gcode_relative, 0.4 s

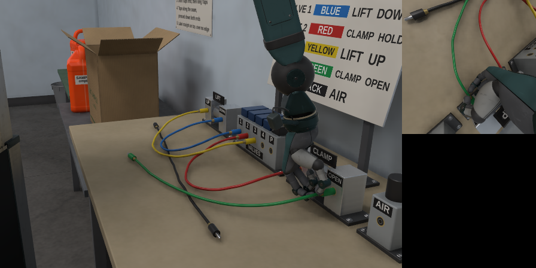R 613 -25 44, 54 -48 -69, -31 65 -69, 4, tips 18 33 106, 18 61 107, 7 43 71. Base. Camera 442 -747 406, -7 95 -32, 100 8 1

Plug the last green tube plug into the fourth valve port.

G91 G1 X-36.7 Y26.4 Z35.7 A2.5 B-1.1 C-6.5 S13.1
M100 (thumb) -0.6 -0.6 -1.5
M100 (index) -0.7 -0.3 -0.3
